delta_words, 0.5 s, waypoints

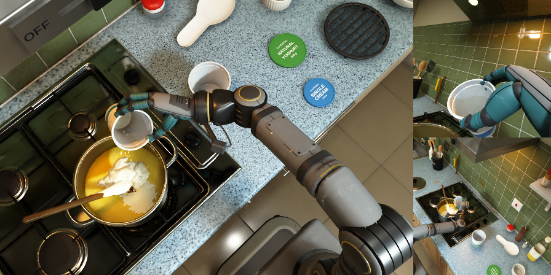R -135 743 266, -77 56 -31, -64 -65 41, 66, tips 13 1 105, 17 81 106, 3 79 106. Camera 1018, 0 95 31, 100 0 0

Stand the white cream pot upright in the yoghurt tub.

R right 108 down 32 away 132 tipnear 29 cw 9 tipright 20 close 15t501513500i500492501m500496500
